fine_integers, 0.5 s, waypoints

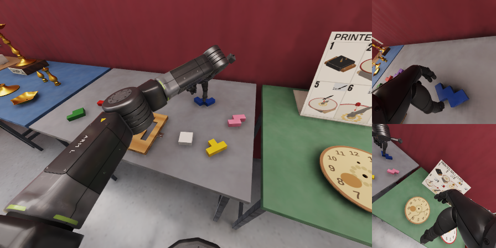R 366 -346 1093, 0 0 -100, 100 0 0, 96, tips 15 -12 123, 21 106 124, 4 106 125, -13 107 122, -28 104 102. L 736 153 808, 0 0 -100, -63 -78 0, 63, tips 15 -8 124, 24 -86 126, 6 -86 125, -10 -40 67, -21 -39 60. Base. Head 17 33. Camera 205 24 1198, 63 25 -73, 29 -95 -8
36626,-34603,109300,-22161,-22209,-11,9600,1493,-1204,12306,2112,10565,12424,394,10633,12532,-1255,10668,12163,-2816,10436,10223,73606,15290,80762,-29598,10491,0,6337,1508,-755,12442,2387,-8609,12558,580,-8576,12530,-962,-4015,6654,-2114,-3908,5963,0,0,0,3016,5803

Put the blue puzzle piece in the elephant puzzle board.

36640,-34619,109273,-22184,-22213,-20,9600,1492,-1201,12307,2112,10562,12425,394,10631,12533,-1256,10666,12164,-2816,10434,10224,73624,15357,80056,-29584,10498,-16,6363,1520,-723,12442,2384,-8592,12557,584,-8540,12531,-975,-3992,6583,-2091,-3941,5957,8,-41,-2,2929,5742
